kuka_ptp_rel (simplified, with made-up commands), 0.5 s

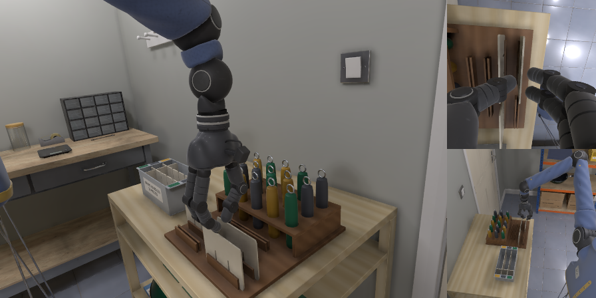R joints 17 116 -37 119 -66 15 -60, 401 -721 148, -6 1 -100, -98 18 6, 14, tips 0 -19 177, 15 17 179, -15 17 178. Torso joints 708. Base. Camera 67 -1084 432, 68 67 -28, 68 -73 -10

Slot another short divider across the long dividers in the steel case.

PTP_REL {A1 -0.48, A2 -1.44, A3 -1.61, A4 -0.04, A5 1.32, A6 -2.12, A7 0.11}
GRIP(14.0)
